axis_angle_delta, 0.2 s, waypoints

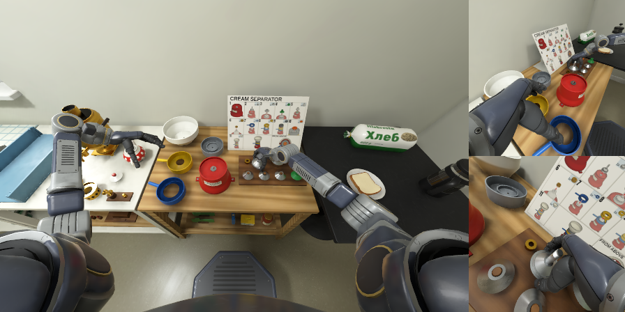R 593 -129 27, -5 19 -98, 97 26 0, 62, tips 15 8 125, 24 85 125, 6 85 125, -10 40 60, -21 40 54. L 488 331 230, -32 -48 -82, -83 55 0, 96, tips 15 12 123, 21 -106 124, 4 -106 125, -13 -107 122, -28 -104 102. Base. Head 0 52. Camera 109 1 711, 61 0 -79, 0 -100 0

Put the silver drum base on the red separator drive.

right position: 0.0 0.0 2.3; rotation: -0.06 0.13 0.99 0.5; gripper: 4.7; thumb: 0.2 2.5 -0.3; index: -0.1 -1.5 -0.1; middle: -0.1 -1.4 -0.2; ring: 0.0 0.1 -0.2; little: 0.0 0.0 -0.1
left position: 0.0 0.0 0.0; thumb: 0.0 0.0 0.0; index: 0.0 0.0 0.0; middle: 0.0 0.0 0.0
base: 0.0 0.0 0.0
head: 0.2 0.0
